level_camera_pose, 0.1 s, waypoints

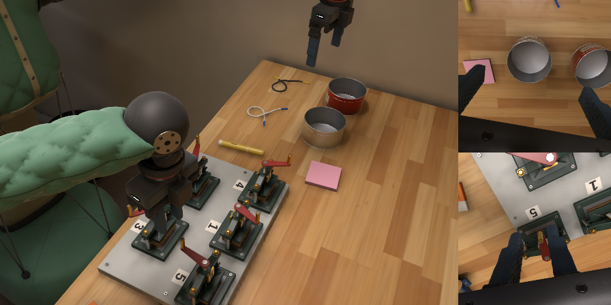R -91 567 433, 0 100 1, 62 0 78, 28. L 236 498 883, 0 100 1, 62 0 79, 110. Camera 744, 1 69 73, 100 -2 0
R477642358500600501562500578028 L559625471500600501562500579110

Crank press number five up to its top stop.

R481643356500600500562500579028 L559624471500600500562500579110
